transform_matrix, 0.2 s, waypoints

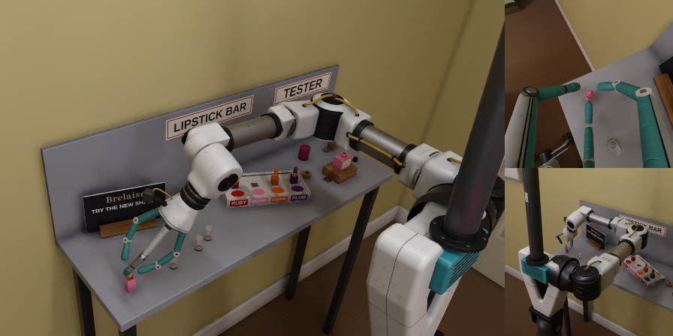R 500 304 76, 26 53 -81, 60 -75 -30, 36, tips 0 -24 200, 21 12 199, -21 12 200. Base. Camera -152 681 858, 56 -61 -56, -68 -73 11
matrix: 0.759 0.597 0.260 0.500 0.404 -0.745 0.531 0.304 0.511 -0.298 -0.806 0.076; gripper: 0.036; thumb: 0.000 -0.024 0.200; index: 0.021 0.012 0.199; middle: -0.021 0.012 0.200
base: 0.000 0.000 0.000

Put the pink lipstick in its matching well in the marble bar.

matrix: 0.578 0.813 0.069 0.505 0.629 -0.497 0.598 0.306 0.520 -0.302 -0.799 0.035; gripper: 0.035; index: 0.020 0.012 0.199
